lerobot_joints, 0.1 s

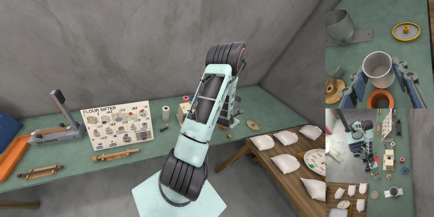R joints 57 47 -22 123 2 -39 19, 132 -597 94, 5 -80 -60, -100 -6 1, 49. Torso joints 371. Base. Camera -12 93 727, 59 -36 -73, -52 -85 0
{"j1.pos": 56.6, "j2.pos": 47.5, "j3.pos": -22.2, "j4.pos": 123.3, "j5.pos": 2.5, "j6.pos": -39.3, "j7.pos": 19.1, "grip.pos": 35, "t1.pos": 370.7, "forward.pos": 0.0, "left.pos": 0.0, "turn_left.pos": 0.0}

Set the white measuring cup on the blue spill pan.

{"j1.pos": 64.2, "j2.pos": 44.3, "j3.pos": -18.8, "j4.pos": 129.9, "j5.pos": -21.0, "j6.pos": -49.4, "j7.pos": 18.8, "grip.pos": 31, "t1.pos": 370.6, "forward.pos": 0.0, "left.pos": -0.1, "turn_left.pos": 0.0}
